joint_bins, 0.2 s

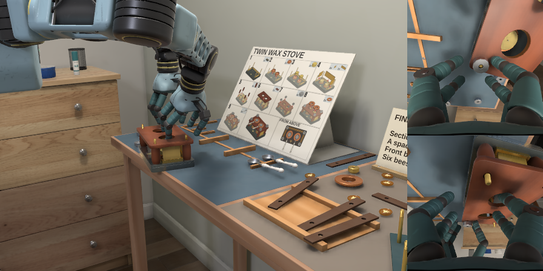R joints 93 65 -111 113 -73 53 38, 426 -169 901, 0 48 -88, -100 0 0, 63, tips 18 -38 131, 19 41 131, -19 37 131, -19 -38 131. L joints 85 4 -96 78 -94 83 -100, 455 -55 902, 0 0 -100, -100 -9 0, 40, tips 18 31 131, 19 -25 131, -19 -25 131, -19 25 131. Torso joints 701. Base. Camera -62 -1103 1179, 49 83 -27, 85 -52 -3

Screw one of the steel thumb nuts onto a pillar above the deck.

128 128 128 128 128 128 128 147 128 128 128 128 127 128 128 128 128 128 128 128 133 129 132 130 132 133 135 87 128 125 128 128 128 128 128 128 128 128 128 128 128 128 128 128
